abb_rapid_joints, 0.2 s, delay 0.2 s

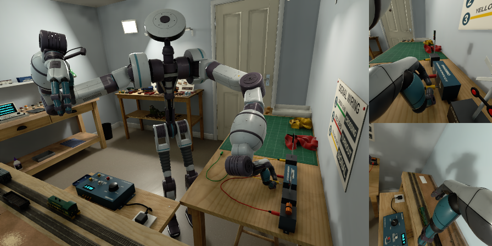R joints 24 74 25 121 77 -96 23, 504 -514 454, 0 0 -100, 100 0 0, 119, tips 21 -14 152, 30 130 154, 6 130 155. L joints 93 16 -119 64 -106 109 19, 748 255 26, 27 51 -82, 74 -65 -15, 0, tips 24 -42 133, 27 -69 136, 9 -56 78. Torso joints 546. Base. Camera 1325 -326 616, -89 28 -35, 32 94 -8
T_ROB_R: MoveAbsJ [23.5,74.3,25.2,120.7,77.1,-96.2,23.1], vmax, fine, tool0;
T_ROB_R: g_MoveTo 119.0;
T_ROB_R: Set_thumb [21.3,-13.6,151.9];
T_ROB_R: Set_index [30.0,129.6,153.6];
T_ROB_R: Set_middle [5.7,130.3,154.5];
T_ROB_L: MoveAbsJ [93.3,15.9,-119.4,63.8,-105.5,109.5,19.1], vmax, fine, tool0;
T_ROB_L: g_MoveTo 0.0;
T_ROB_L: Set_thumb [24.0,-42.3,133.3];
T_ROB_L: Set_index [27.5,-68.7,135.5];
T_ROB_L: Set_middle [8.9,-56.2,78.2];
Set_torso [546.1];
Set_base [0.0,0.0,0.0];

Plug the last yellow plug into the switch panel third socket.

T_ROB_R: MoveAbsJ [23.5,74.3,25.1,120.6,77.1,-96.1,23.2], vmax, fine, tool0;
T_ROB_L: MoveAbsJ [93.2,15.7,-119.5,62.4,-105.9,109.0,17.9], vmax, fine, tool0;
T_ROB_L: Set_thumb [25.0,-46.8,131.8];
T_ROB_L: Set_index [28.3,-63.8,133.2];
T_ROB_L: Set_middle [8.9,-55.6,78.5];
